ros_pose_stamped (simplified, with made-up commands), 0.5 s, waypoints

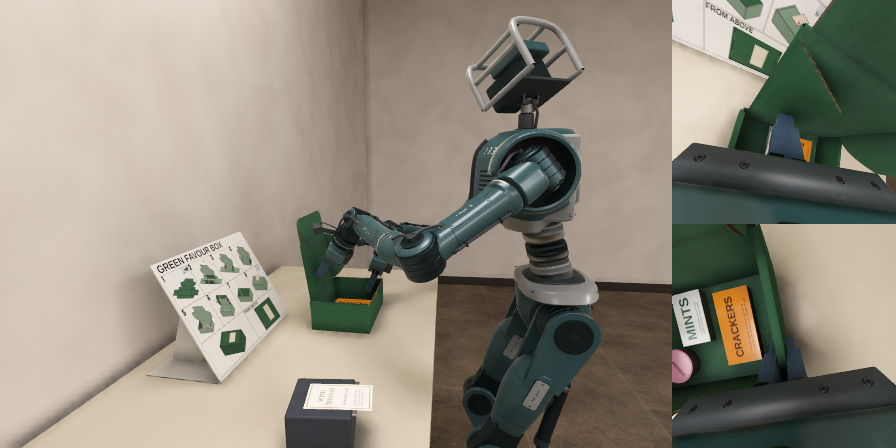R 472 -128 829, 36 0 -93, 0 -100 1, 9. L 582 69 937, 60 -23 -77, 2 -95 30, 0. Base. Camera 246 1185 1266, 24 -96 -16, -97 -24 -4
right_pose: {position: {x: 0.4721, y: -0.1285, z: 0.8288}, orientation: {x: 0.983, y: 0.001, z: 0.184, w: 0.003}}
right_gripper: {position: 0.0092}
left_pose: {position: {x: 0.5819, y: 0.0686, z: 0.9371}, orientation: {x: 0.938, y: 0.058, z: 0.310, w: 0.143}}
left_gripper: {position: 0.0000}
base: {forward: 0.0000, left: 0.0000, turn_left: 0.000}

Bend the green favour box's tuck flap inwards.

right_pose: {position: {x: 0.4772, y: -0.1251, z: 0.8487}, orientation: {x: 0.983, y: 0.017, z: 0.182, w: -0.002}}
right_gripper: {position: 0.0282}
left_pose: {position: {x: 0.5242, y: 0.1388, z: 0.9613}, orientation: {x: 0.924, y: -0.002, z: 0.359, w: 0.134}}
left_gripper: {position: 0.0120}
